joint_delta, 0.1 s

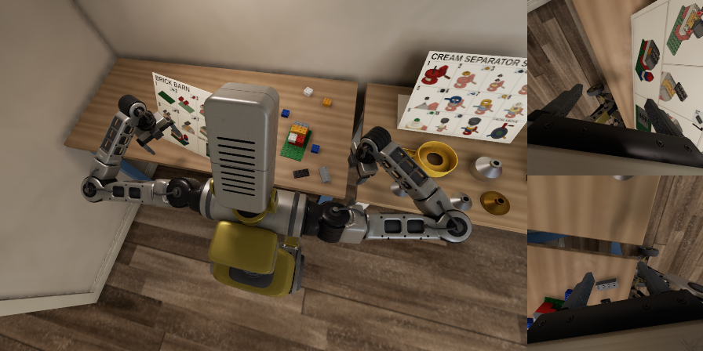R joints 68 82 -49 136 -78 105 123, 283 -304 107, 0 0 -100, -93 -36 0, 78. L joints 109 102 -81 123 -78 115 -99, 255 430 152, 0 0 -100, 83 -55 0, 110. Torso joints 251. Base. Camera -112 -133 907, 36 18 -92, 22 -97 -10

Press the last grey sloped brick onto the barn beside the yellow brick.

R498425486516476511578507 L500500500500500500500500 B500500500
